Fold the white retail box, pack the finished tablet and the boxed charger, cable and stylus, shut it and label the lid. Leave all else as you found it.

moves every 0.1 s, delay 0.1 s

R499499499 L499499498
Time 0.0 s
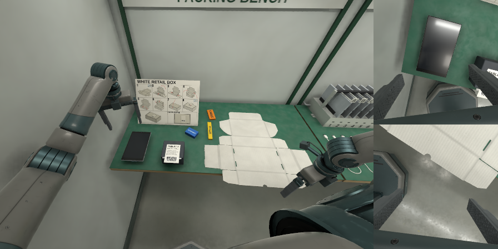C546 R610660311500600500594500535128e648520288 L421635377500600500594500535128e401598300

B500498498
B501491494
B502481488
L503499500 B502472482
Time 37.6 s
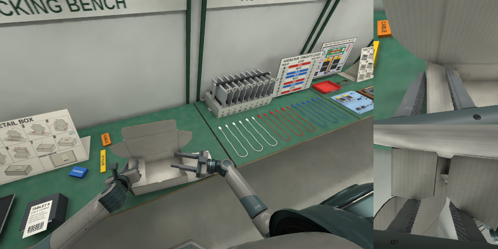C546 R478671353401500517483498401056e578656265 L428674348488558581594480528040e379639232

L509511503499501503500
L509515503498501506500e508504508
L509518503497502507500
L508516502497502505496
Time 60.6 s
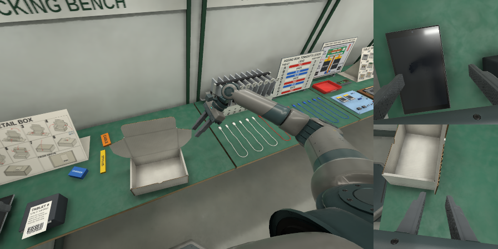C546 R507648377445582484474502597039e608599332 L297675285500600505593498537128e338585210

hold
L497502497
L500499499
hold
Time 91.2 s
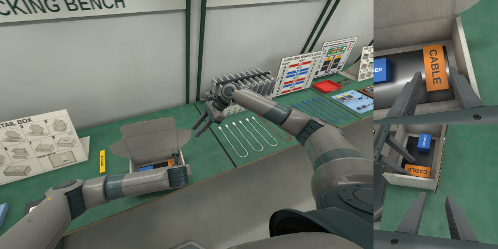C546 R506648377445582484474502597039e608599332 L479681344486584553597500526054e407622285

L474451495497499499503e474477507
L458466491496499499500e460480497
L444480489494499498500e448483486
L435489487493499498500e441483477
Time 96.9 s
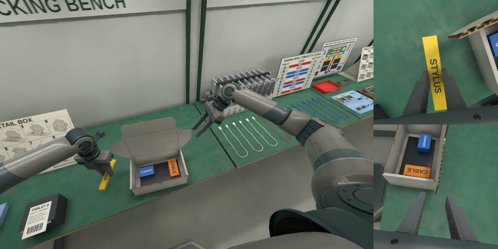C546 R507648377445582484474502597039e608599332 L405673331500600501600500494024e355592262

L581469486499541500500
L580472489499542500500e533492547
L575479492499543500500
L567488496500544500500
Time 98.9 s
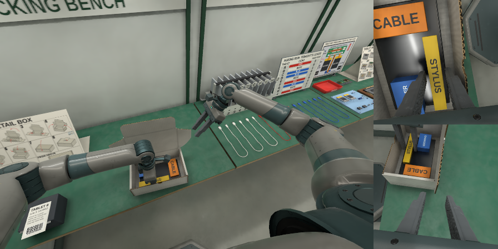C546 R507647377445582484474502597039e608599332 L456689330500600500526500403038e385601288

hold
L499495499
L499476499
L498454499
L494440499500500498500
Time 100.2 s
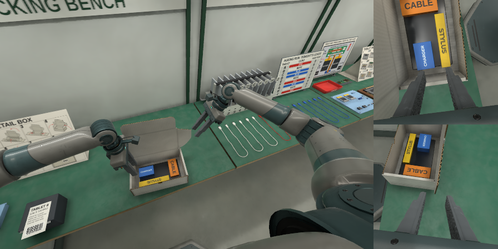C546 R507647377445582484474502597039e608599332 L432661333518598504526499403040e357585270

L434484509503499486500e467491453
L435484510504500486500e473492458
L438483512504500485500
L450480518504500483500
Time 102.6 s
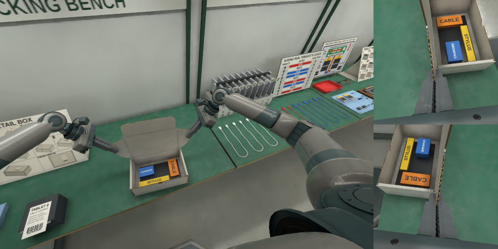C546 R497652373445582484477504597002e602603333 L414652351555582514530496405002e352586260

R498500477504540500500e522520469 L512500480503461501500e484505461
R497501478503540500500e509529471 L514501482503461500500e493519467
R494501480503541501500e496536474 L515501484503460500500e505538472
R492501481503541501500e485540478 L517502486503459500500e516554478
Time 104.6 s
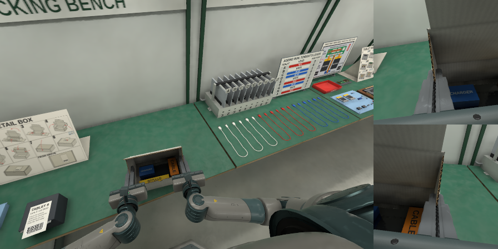C546 R491665350476524594597502524002e592648283 L432664334473525593596498528002e380640225

hold
L501502497501500500500
hold
R500499499500500500500
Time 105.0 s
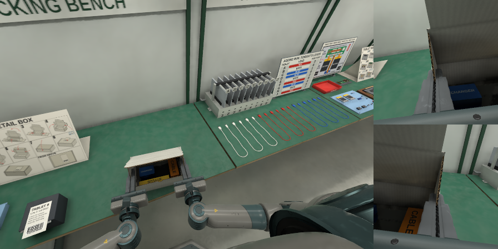C546 R491666349475519595597501525002e592648282 L432666333473520594596499527002e380640223

hold
R500499499
hold
R500499499499500499514
R500499499499500499512
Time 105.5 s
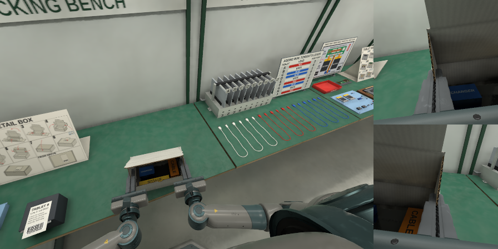C546 R491666349475519595597501525004e592648282 L432666333473519594596499528002e380641223

hold
R501500499500500500500
R504494488
R509483467
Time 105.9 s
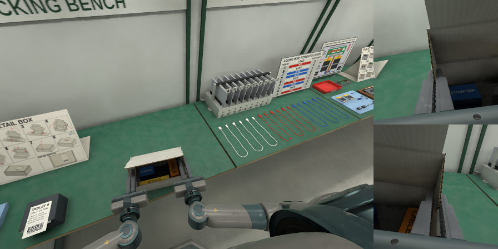C546 R491666349475519595597501525014e592648282 L432666333473519594596499528002e380641223

R515473454501496499500e522496482
R519467456501491496500e537485492
R523468477503482491500e557467509
R525469501504472487500e576445522
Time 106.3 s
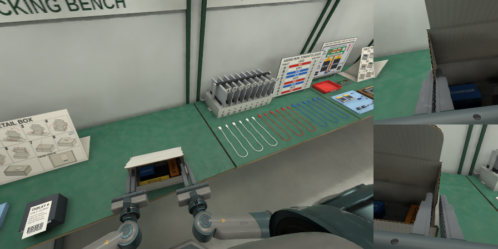C546 R495658336470520593595498530014e602644278 L432666333473519594596499528002e380641224

R525470520505464483500e588423533
R523467529503459481500e588405542
R517464529501460481540e572398549
R508464524498466483540e550407551
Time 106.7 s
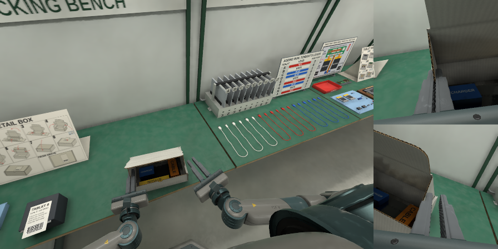C546 R502651341446523581579483558014e623627286 L432666333473519594596499528002e380641224

R501465519496472485540e529421548
R497467516495477486531e516433543
R495468513494479486500e508442539
R494470511494482486500e502450537
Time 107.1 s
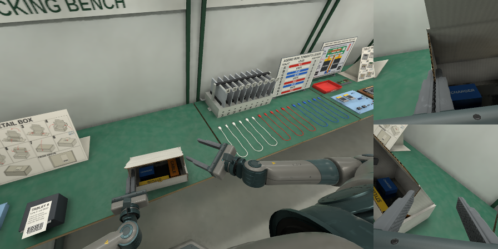C546 R503640348427537557550473582085e636600302 L432666333473519594596499528002e380641223

R492472509494483487500e496457535
R491473509494484487500e492464533
R486475506494485485500e483475536
R476478500494485479500e463490549
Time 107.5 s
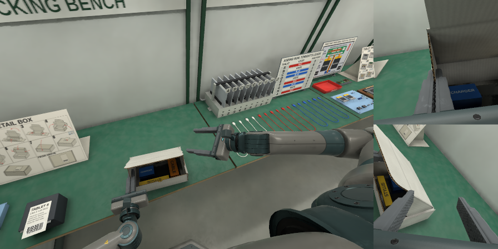C546 R501631352424552540529472591085e635585313 L432666333473519594596499528002e380641223

R464483492494485473500e439500566
R454489484496487469500e413505578
R449495480497490467500
R448498478499492466500
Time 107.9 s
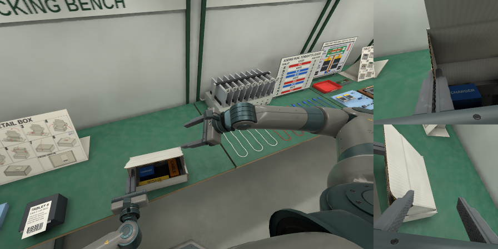C546 R492625352435572525507473596085e620583331 L432666333473519594596499528002e380641223

R447499478500493466500
R447498477501493466500e362469555
R446497476501493466500e360444543
R446495477502493465500e360428528
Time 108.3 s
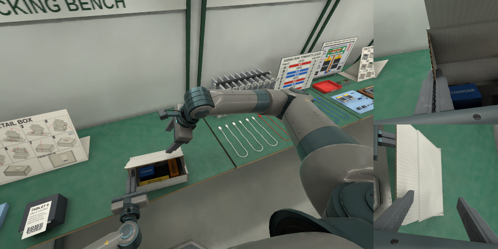C546 R473625344467592519486475596085e569576356 L432666332473519594596499528002e380641223

R458495482502495472500e390440513
R475496489e434464503
R492498495500499493500
hold
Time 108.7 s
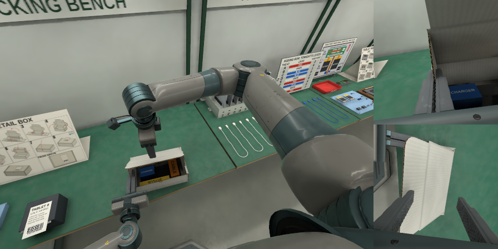C546 R461624339494598520474479594085e542560359 L433666333473519594596499527002e382641223

hold
hold
hold
R501519491497500499500
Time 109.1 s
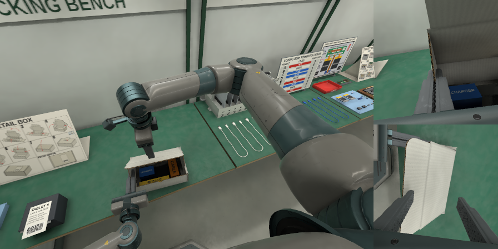C546 R460624339495598520474479594085e541560359 L432666332473519594596499528002e380641223

R504538483495500499500
R505549481492500498500
R504547485491500498500
R503543492491500498500
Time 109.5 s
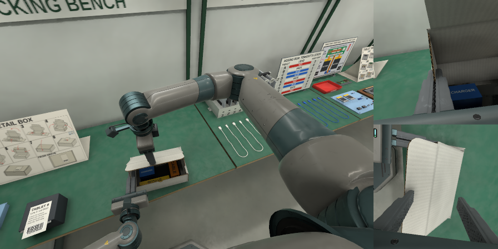C546 R461635334496599514473486595086e541569358 L432666332473519595596499527002e381641223

R501542499491500498500
R499540506491500498500
R498536512491500498500
R497530514490500498500
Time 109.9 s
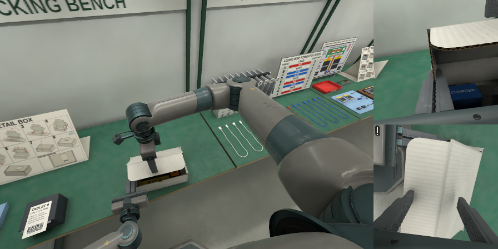C546 R461646333499600503473496596086e542576357 L432666333473519594596499528002e381641223

R497523514490500497500
R497517513491500498500
R498512512494500498500
hold
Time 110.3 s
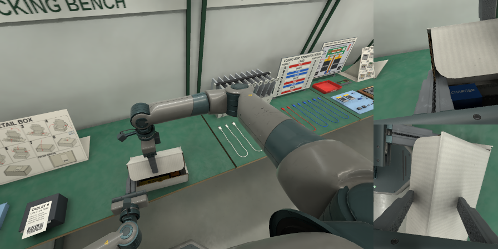C546 R460655338503599489473511596086e542581356 L432666332473519594596499528002e381641223

R500504505 L500499499500500500514
L500499499500500500512
hold
hold
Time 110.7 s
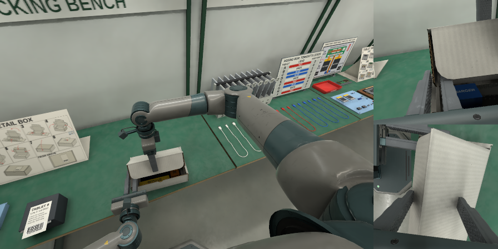C546 R460657339504599487473513595086e542582356 L432666332473519594596499528014e381641223

L502499496
L507495477
L512491455e499502474
L511489437499501503500e494499463
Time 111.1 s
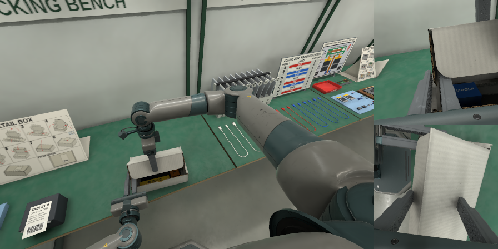C546 R460657339504599488473513596086e542582355 L434665327473520594596499527014e381641219

R501501500502500501500 L503489431498502507516e487493459
R501509499508500502500 L483494435495503515500e473481459
R502517497514500504500 L464500442491505523500e461468461
R502522496519500505500 L445505449488506531500e450454464
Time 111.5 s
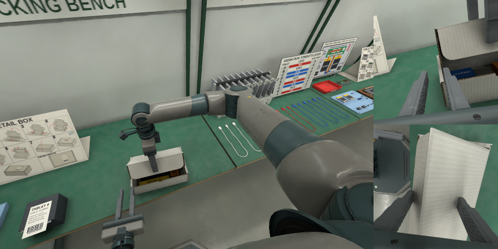C546 R460659339502600493473507596086e542583356 L431663306474521594596513524030e373636206

R502523495520500505500 L435508453487507535500e447445466
R502521494519500505497 L429510455486508537500e448439468
R502519493515500505500 L427511455486508537500e453437469
R504516487506500502500e499510497 L426511456485508538500e459437471
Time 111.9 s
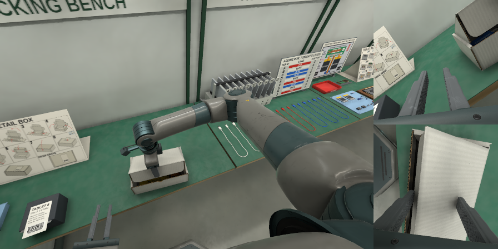C546 R460665338496599515474485595084e543586355 L409666291473525593585552511030e357618195

R505514482497500500500e500508497 L427510455485508538500e465438473
R506513478491499498500 L427510455485508538500
R507513476489499497519 L427510455485508537500
R506512482490500498500 L427510454485508538500
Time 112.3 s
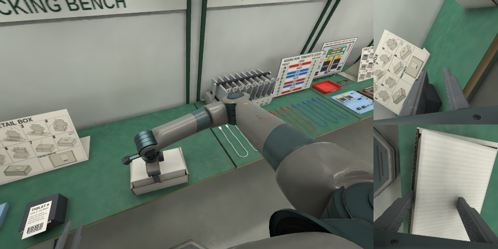C546 R462669332497599511473488596091e543589353 L386670276470529591556582492030e347598186

R504511489491500498534 L427509457485507537500
R503510495 L431508469487507534500
R501508500 L439506484489505528500
R501506500 L458504494493503518500
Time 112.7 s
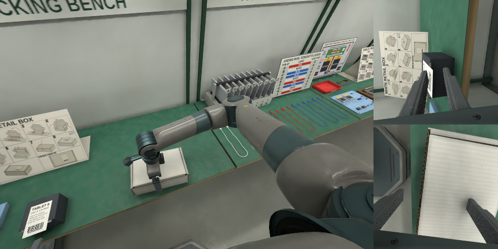C546 R463673330499600504473495596125e543591353 L363673265466531589520595475030e343584181

L478501499496501510500
hold
hold
hold
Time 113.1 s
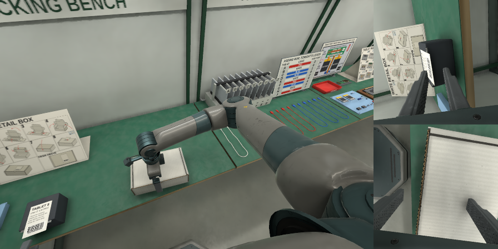C546 R463673330499600504473496596125e543591353 L358674265464531588511595471030e343582181

hold
hold
L502499500
hold
L502499501
hold
L502499500
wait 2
L498499508500501500500
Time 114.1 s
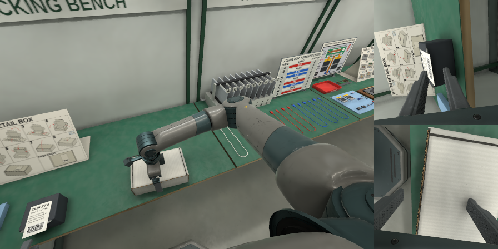C546 R463673330499600504473496596125e543591353 L358674265464531588511595471030e343583181

L494499515
L492498520
L493498520
L494498518
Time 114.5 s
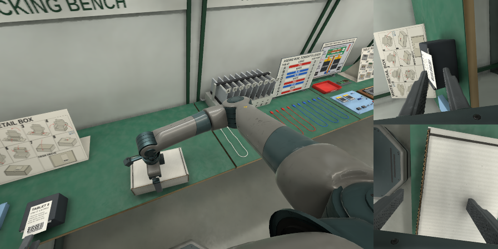C546 R463673330499600504473496596125e543591353 L356674270465531588511595471030e342582182

L495499516
L497499511
hold
hold
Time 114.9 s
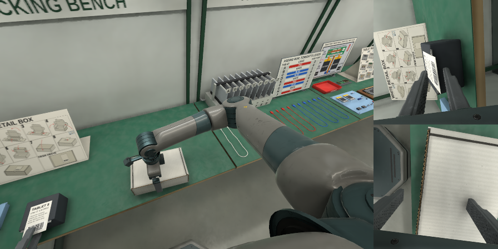C546 R463673330499600504473496596125e543591353 L354674275465531588511595471030e342583183

hold
L501499500500500500470
hold
hold
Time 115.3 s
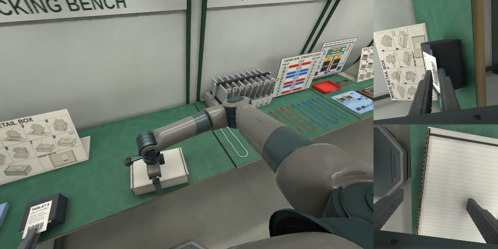C546 R463673330499600504473496596125e543591353 L354674275465531588511595471002e342583183

hold
hold
L501504499
hold
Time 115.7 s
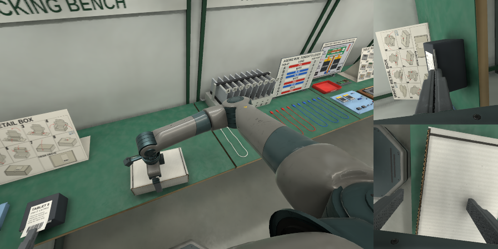C546 R462673330499600504473496596125e543591353 L354673275465529589511596473001e342583183

hold
R501489500 L501499499
R502478502499503500460 L501494499
R508475510499515500460 L501490499
R515481520499529500460 L502484499
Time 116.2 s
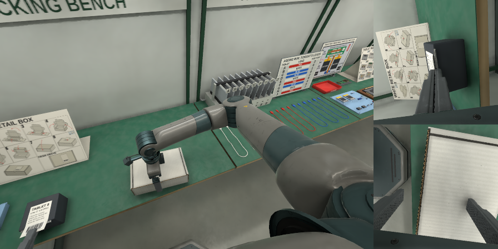C546 R463670330499600504475496597096e544589354 L354672275465530589511595472000e342582182

R522489527499540500460 L506470501
R525493531499545501460 L513459504500501500500
R525494532499546501477e528500500 L526457512502501500500
R525494532499547501500e527500499 L538466518503501501500e498503507
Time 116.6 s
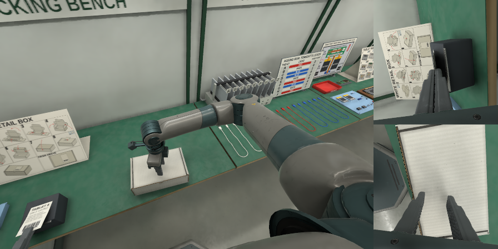C546 R469666339500600503517497599031e553589354 L356663276465531588511595471000e341575180

R524494532499547500500 L552478526504501501500
R524494533499547500500 L560488530504502501500
R524495533499546500500 L566494533504502501500
R525494532500546501500 L568497533505502502500
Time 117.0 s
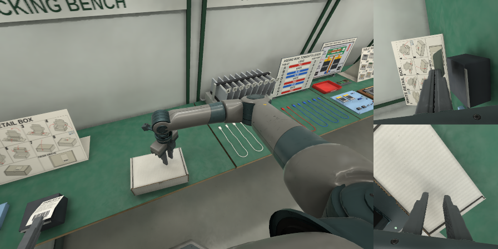C546 R476664349500600501564499577030e562590353 L372656284466528590510596474000e342586186

R525494532500546501500 L569497533505502502500e521566535
R523494530500544501500 L570497533505502502500e525566538
R517496522499532500500 L569497533504502501500e530564540
R509497512500518500500 L569497533504502501500e535563541
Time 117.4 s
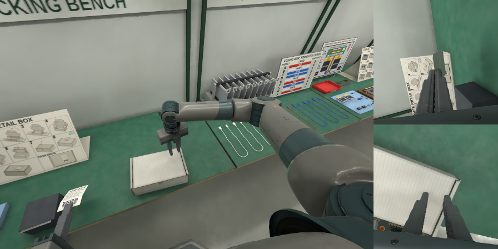C546 R482663358500600501591500541030e567590352 L390655293467523592508597479000e347602194

L569497533504502501500e540560541
R502499500 L569497533505502501500e544557542
R501499499500500500500 L569497533505502502500e548553543
L569497533504502502500e551550543
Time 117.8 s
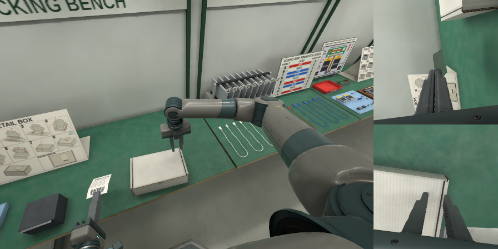C546 R484662361500600500596500526030e569591352 L412655305469518593506598483000e359622207

L569497533504502502500e553545543
L569497533504502501500e555540542
L568497532504502501500e557535541
L569497532504503501500e558531541
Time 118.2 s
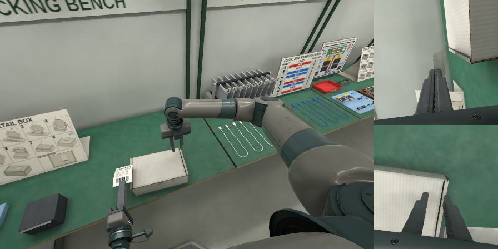C546 R484662361500600500596500526030e569591352 L434654316470513594504599487000e376637221

L569497532504503501500e559526540
L567498532504502501500e559522538
L562504529504502501500e555517533
L553511525503502501500e548512526
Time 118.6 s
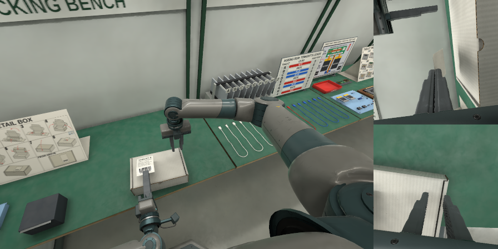C546 R484662361500600500596500527030e568591352 L458654328472508596502600493000e399648237

L535511516
R500499499 L518507508
hold
hold
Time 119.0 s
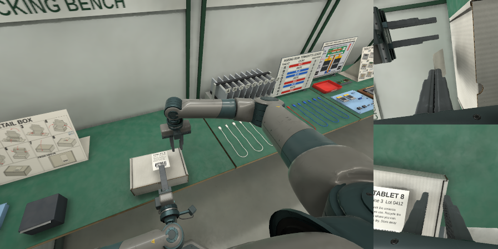C546 R484662361500600500596500527030e568591352 L469657334473505596501600495000e407650240

hold
hold
hold
hold
R499499498 L499500498
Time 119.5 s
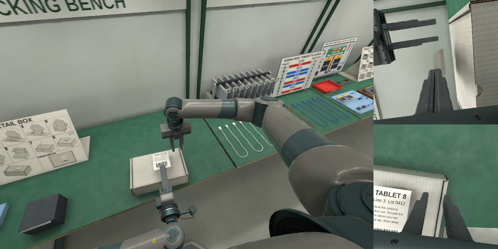C546 R484662361500600500596500527030e568591352 L469657334474506596501600494000e407650241

hold
hold
L499499498
hold
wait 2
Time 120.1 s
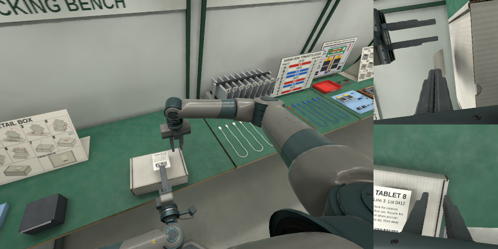C546 R484662361500600500596500527030e568591352 L469657333474506596502600494000e407650240

L499510499501500500500
R497499498 L499520499
R483501494 L499526499499499500500
R467504490 L500524499496499499500
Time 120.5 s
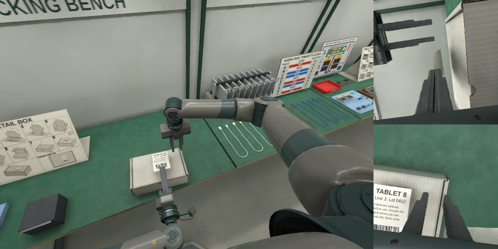C546 R483662361500600500596500527030e567591352 L469662333474505596501600495000e407651239

R454507486 L500519499492500498500e501501500
R449509485e450507501 L499516499489500497500e498499502
R455515487 L499510498
R464520490
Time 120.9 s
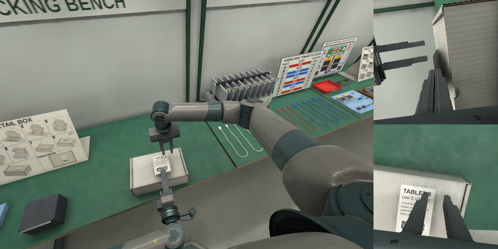C546 R470665357500600500596500527030e557593352 L469667333473514595504599487000e408651239

R478522493 L501501498498500499500
R489519495 L501500499
R497512497
L500499500500500500514
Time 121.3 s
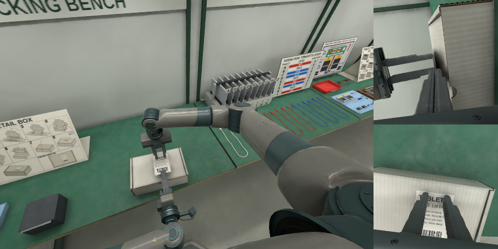C546 R463672355501600500596499527030e547596350 L469668333473517595505599484000e408651239

L500499499500500500509
hold
hold
L500499497
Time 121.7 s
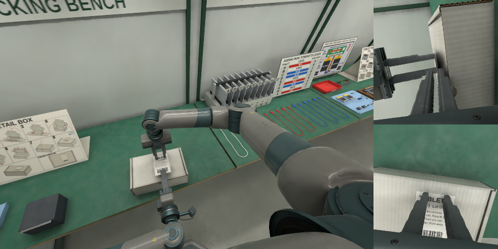C546 R463672355500600500596500527030e547597350 L469668333473517595505599484009e408651239

L503500487
L507500474499500500500
L511501460496500499500
L512504455493500499500e505507477
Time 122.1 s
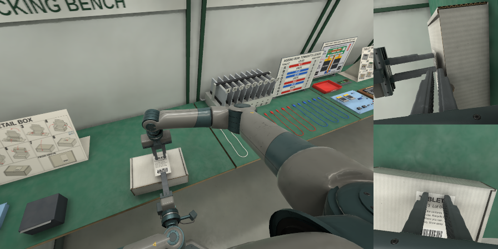C546 R463672355500600500596500527030e547597350 L470669327474518595505598482009e409652235

L508516468494500499500e504505483
R501501498 L503529487e503503492
R503502489 L498528504e502501500
R506502478 L497519511e500499506
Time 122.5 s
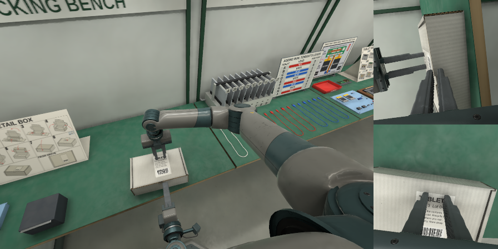C546 R463672355500600500596500527030e547597351 L472674320474523594506597478009e410654231

R509502468 L498507509
R510502463 L499502505
R510503463
R510502463
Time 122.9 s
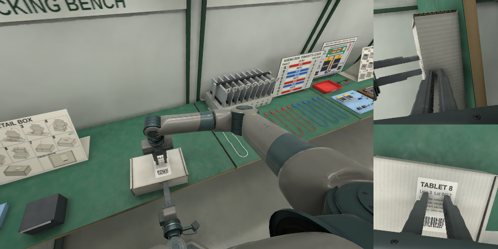C546 R466672345500600502596500526030e550600349 L472677323474523594506597477009e410653232

R510502463
R509502465
R507502474
hold
